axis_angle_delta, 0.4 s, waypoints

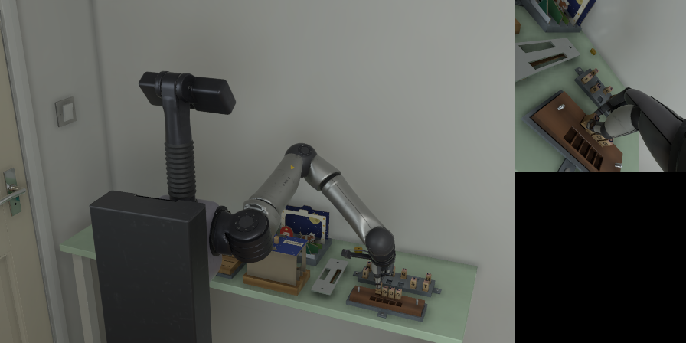R 325 -435 56, 0 1 -100, 100 -8 0, 3, tips 13 28 105, 13 50 106, 6 37 55, -8 35 49. Base. Camera -1073 -601 917, 87 32 -36, 34 -94 -1

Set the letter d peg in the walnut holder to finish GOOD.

position: 0.1 -0.1 -0.4; rotation: -0.10 -0.78 -0.61 0.8; gripper: 0.0; thumb: 0.1 1.0 -0.3; index: 0.1 -1.0 -0.3; middle: 0.0 0.0 0.1; ring: 0.0 0.0 0.0
base: 0.0 0.0 0.0
